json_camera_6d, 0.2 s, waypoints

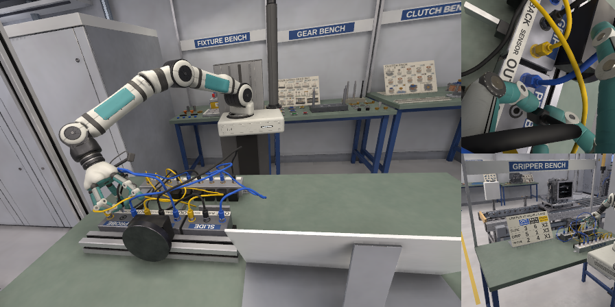R -320 162 622, 54 84 1, -60 39 -70, 9, tips 0 -13 132, 89 -29 146, 7 9 132, -5 12 132, -88 -33 145. Base. Camera 473, -11 -91 -41
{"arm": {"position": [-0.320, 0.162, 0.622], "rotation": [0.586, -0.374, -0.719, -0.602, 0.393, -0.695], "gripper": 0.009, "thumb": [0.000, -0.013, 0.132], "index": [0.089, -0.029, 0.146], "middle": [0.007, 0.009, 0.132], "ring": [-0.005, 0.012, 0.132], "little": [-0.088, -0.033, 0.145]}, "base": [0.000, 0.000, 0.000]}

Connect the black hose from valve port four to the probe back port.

{"arm": {"position": [-0.310, 0.147, 0.630], "rotation": [0.593, -0.380, -0.710, -0.593, 0.391, -0.704], "gripper": 0.000, "thumb": [0.000, -0.001, 0.124], "index": [0.089, -0.029, 0.146], "middle": [0.002, 0.002, 0.125], "ring": [-0.002, 0.002, 0.124], "little": [-0.088, -0.029, 0.145]}, "base": [0.000, 0.000, 0.000]}
